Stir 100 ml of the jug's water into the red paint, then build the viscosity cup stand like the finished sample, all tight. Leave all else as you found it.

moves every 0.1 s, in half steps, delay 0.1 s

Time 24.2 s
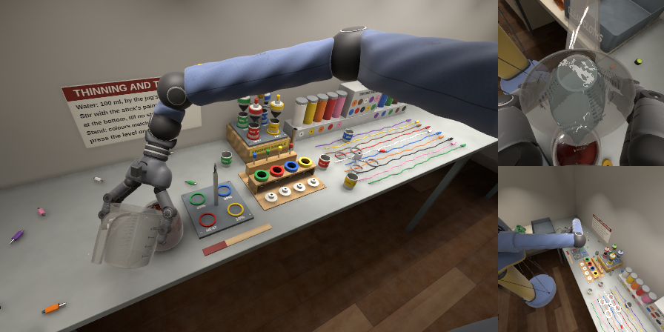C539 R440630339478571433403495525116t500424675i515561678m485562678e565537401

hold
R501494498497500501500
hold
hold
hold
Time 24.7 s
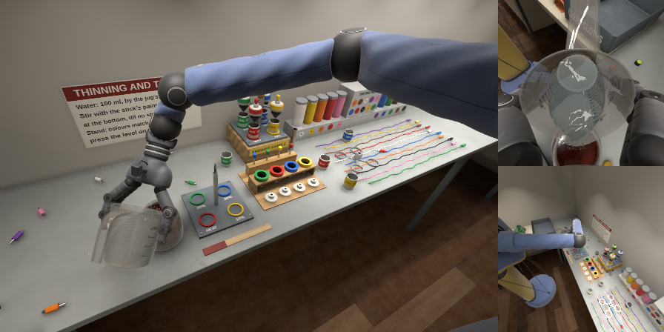C539 R440629339478570432403495525116t500424675i515561678m485562678e566537401

hold
hold
R501492498497500501500
hold
R500494500
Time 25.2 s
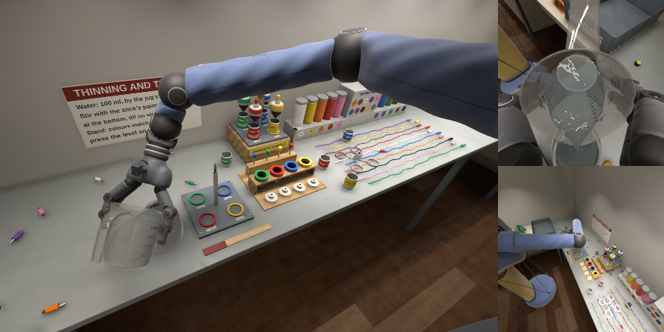C539 R441629339478569431403495526116t500424675i515561678m485562678e566538401

hold
R499494497498500499500
hold
hold
hold
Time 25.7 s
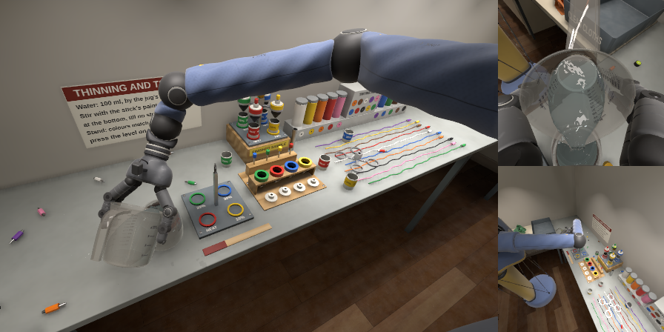C539 R440629339478569431403495526116t500424675i515561678m485562678e566538401

R501494498497500501500
hold
hold
hold
hold
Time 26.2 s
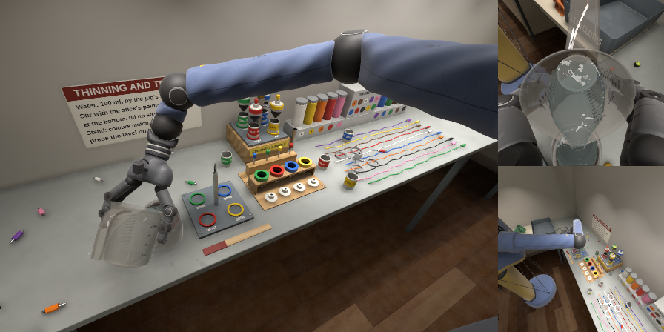C539 R440629339478568430403495526116t500424675i515561678m485562678e566538401

hold
R501494498
hold
hold
hold
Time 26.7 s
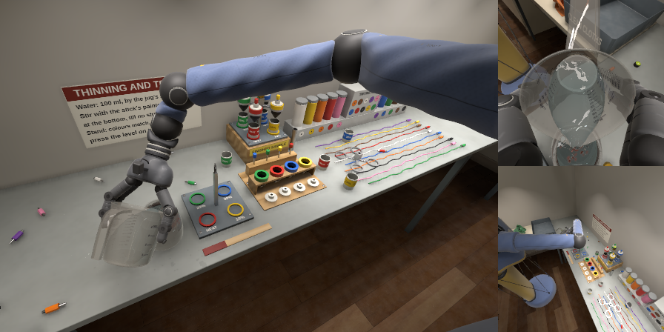C539 R441629339478568430403495526116t500424675i515561678m485562678e567538401

hold
hold
R497498496
hold
hold
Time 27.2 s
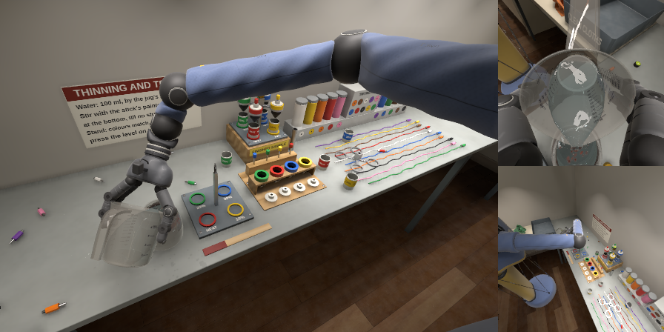C539 R440629339478568430403495526116t500424675i515561678m485562678e566538401

hold
hold
hold
hold
hold
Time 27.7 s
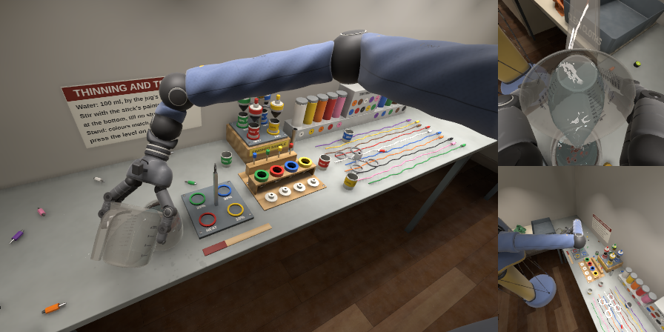C539 R440629339478568430403495526116t500424675i515561678m485562678e566538401

R501494498497500501500
R501492498495500502500
hold
hold
R501496498
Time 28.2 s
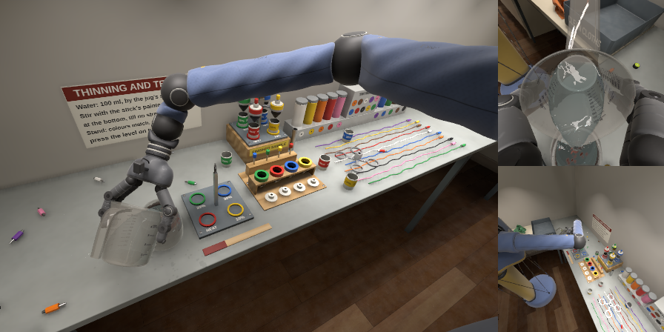C539 R440629339477566428404495526116t500424675i515561678m485562678e567539401

hold
hold
hold
R500494500498500499500
hold
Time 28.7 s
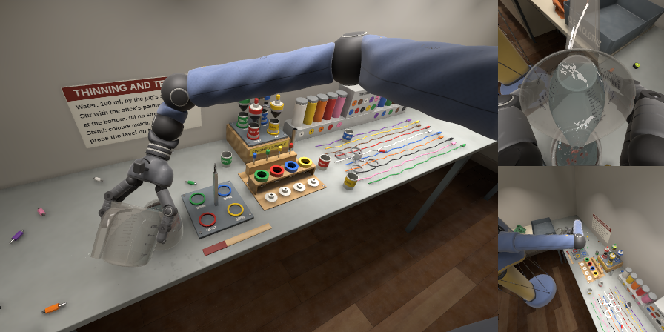C539 R440629339477566428404495526116t500424675i515561678m485562678e567539401

R500494500497500501500
hold
hold
hold
hold
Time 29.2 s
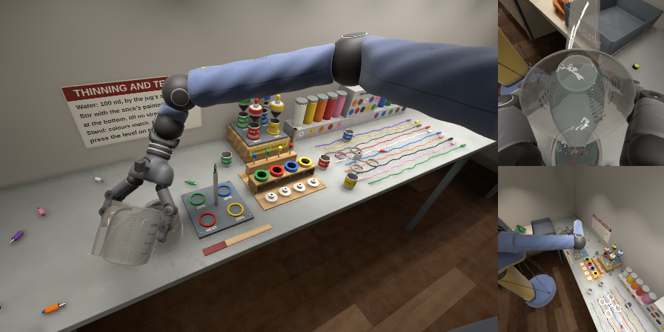C539 R440628339477565427404495526116t500424675i515561678m485562678e567540401

hold
R500496496
R500496496505500498500
R498498495508500498500
R498498495513500498500
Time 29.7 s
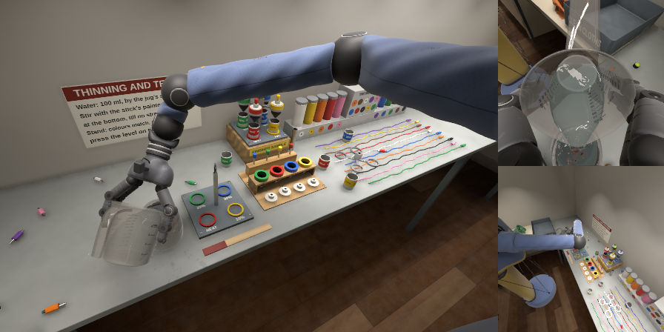C539 R440629339478567429403495526116t500424675i515561678m485562678e567539401

R499500493515500497500e481474501
R498496492518500496500
R498498492518500496500
R499498493514500496500
R500496496508500498500
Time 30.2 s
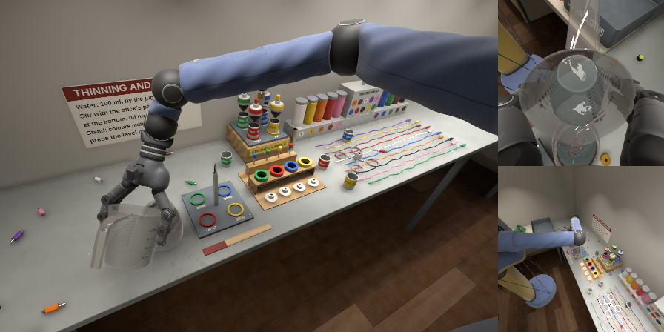C539 R440630338480577440403495525116t500424675i515561678m485562678e563533401

R501496498
R501496498503500499500
R499494493505500498500
R498490487510500499500
R497488480517500498500
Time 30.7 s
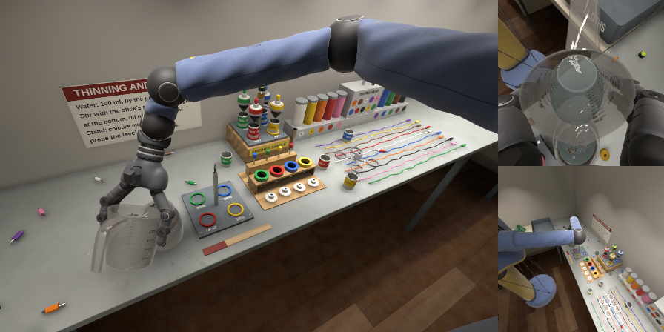C539 R440630337481581444403494525116t500424675i515561678m485562678e561531400

R495484475522500496500
R494484469526498494500
R494486465526500494500
R491484457526500494500
R489486453526498494500e431458476
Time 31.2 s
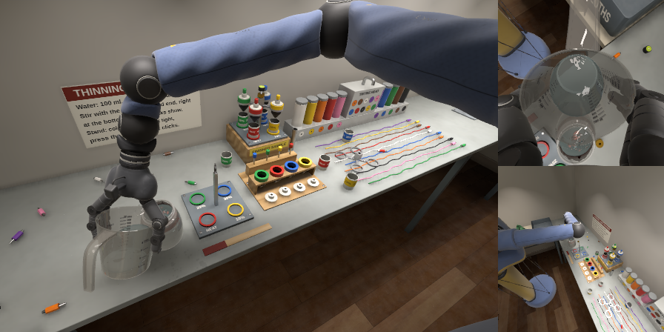C539 R439628330485592463403493523116t500424675i515561678m485562678e550522397

R478486456527494496500
R466492466527490496500
R450496491522482496500
R435502515519476499500e421470457
R429506534515472501500e430476458
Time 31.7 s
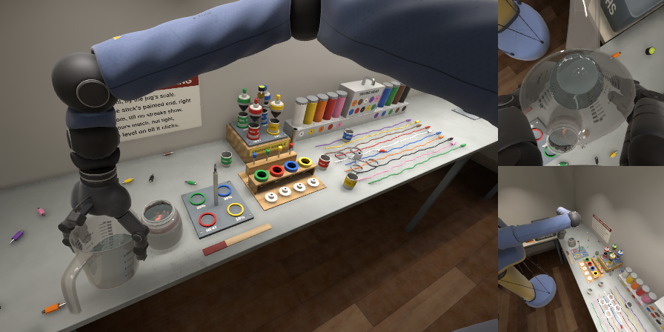C539 R428628326491598482401492509116t500424675i515561678m485562678e528512387

R429508543512470502500e436482459
R430510546511468501500e439486458
R427506547512468504500e438488455
R426508544512468502500e441492457
R426506544512470502500e436494450
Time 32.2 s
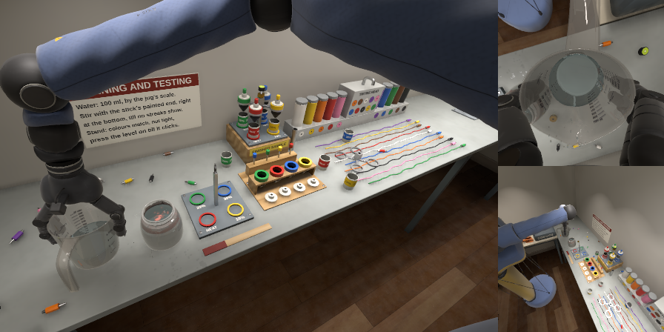C539 R409632339493599490403491479116t500424675i515561678m485562678e511507376

R429510543512470502500e439498449
R432516543512470504500e440506447
R439526537510474503500e445514450
R452544531508480502500e451534456
R473556517506488501500e466542470
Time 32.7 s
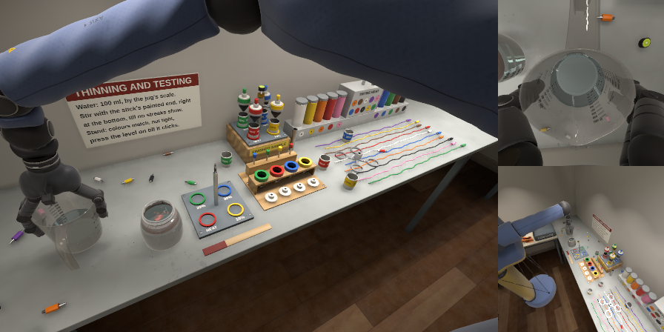C539 R392640350494600496411493455116t500424675i515561678m485562678e497510363

R490560506e479546484
R501550498e489542492
R503536499
R502522496
R502514496
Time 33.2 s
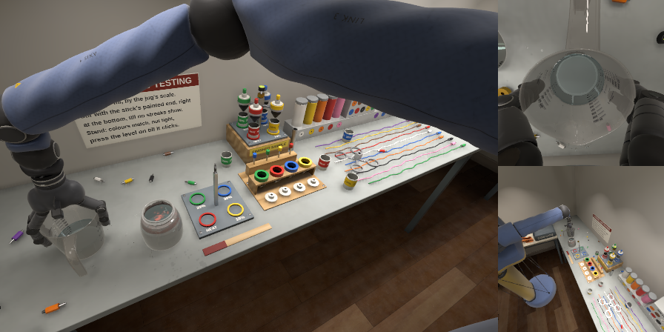C539 R390653351494600497412493453116t500424675i515561678m485562678e494518361

hold
hold
R501498498500500500500
hold
R501502498500500500500t500513503i500484500m500484501
